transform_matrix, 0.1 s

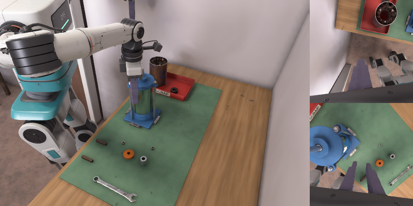R 422 -218 205, 0 0 -100, 14 -99 0, 26. L 392 274 302, 0 0 -100, -12 -99 0, 0. Base. Camera 471 -867 737, 3 76 -65, 100 -2 2
right matrix: 0.990 0.140 0.002 0.422 0.140 -0.990 -0.004 -0.218 0.001 0.004 -1.000 0.205; gripper: 0.026
left matrix: 0.993 -0.115 0.000 0.392 -0.115 -0.993 0.002 0.274 0.000 -0.002 -1.000 0.302; gripper: 0.000
base: 0.000 0.000 0.000

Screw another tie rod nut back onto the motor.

right matrix: 0.956 0.293 0.002 0.414 0.293 -0.956 -0.003 -0.227 0.001 0.004 -1.000 0.181
